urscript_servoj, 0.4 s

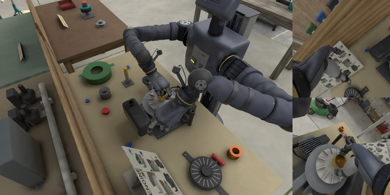R joints 92 21 -79 102 113 -69 -31, 394 67 952, 0 0 -100, -37 93 0, 57, tips 15 11 124, 24 83 125, 6 83 126, -10 40 66, -22 39 60. L joints 132 64 -105 108 89 -78 42, 521 300 1073, 0 0 -100, -100 3 0, 96, tips 15 12 123, 23 -106 124, 6 -106 125, -10 -40 66, -21 -39 60. Torso joints 571. Base. Camera 713 588 1639, -26 -59 -76, -89 45 -4
servoj([1.6077, 0.3579, -1.3783, 1.7825, 1.9744, -1.2028, -0.5463]) # right
rq_move(102) # right
set_thumb([0.015, 0.011, 0.124]) # right
set_index([0.024, 0.083, 0.125]) # right
set_middle([0.006, 0.083, 0.126]) # right
set_ring([-0.010, 0.040, 0.066]) # right
set_little([-0.022, 0.039, 0.060]) # right
servoj([2.3005, 1.1220, -1.8342, 1.8854, 1.5591, -1.3652, 0.7329]) # left
rq_move(0) # left
set_thumb([0.015, 0.012, 0.123]) # left
set_index([0.023, -0.106, 0.124]) # left
set_middle([0.006, -0.106, 0.125]) # left
set_ring([-0.010, -0.040, 0.066]) # left
set_little([-0.021, -0.039, 0.060]) # left
set_torso([0.571])
set_base([0.000, 0.000, 0.0000])

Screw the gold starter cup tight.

servoj([1.5731, 0.2995, -1.3472, 1.6854, 2.0506, -1.3257, -0.7774]) # right
rq_move(133) # right
set_thumb([0.015, 0.014, 0.124]) # right
set_index([0.024, 0.074, 0.125]) # right
set_middle([0.006, 0.078, 0.126]) # right
set_ring([-0.010, 0.040, 0.067]) # right
set_little([-0.021, 0.039, 0.060]) # right
servoj([2.3002, 1.1225, -1.8343, 1.8843, 1.5601, -1.3652, 0.7312]) # left
set_middle([0.005, -0.106, 0.125]) # left
